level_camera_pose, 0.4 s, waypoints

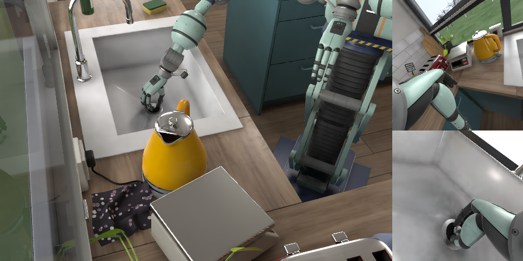R -142 1141 1293, -1 100 0, -82 0 -57, 21, tips 15 28 124, 22 65 126, 3 65 126, -13 59 122. L 381 708 993, 0 100 0, 46 0 89, 96, tips 15 12 123, 21 -106 124, 4 -106 125, -13 -107 122. Camera 1158, 2 70 71, 100 -2 0
R464785573499600500418500443021t500500500i500500500m500500500r500500500 L595677498500600500546500589096t500500500i500500500m500500500r500500500

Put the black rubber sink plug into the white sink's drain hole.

R464785573499600501418500443036t500494500i499508499m501508500r500513500
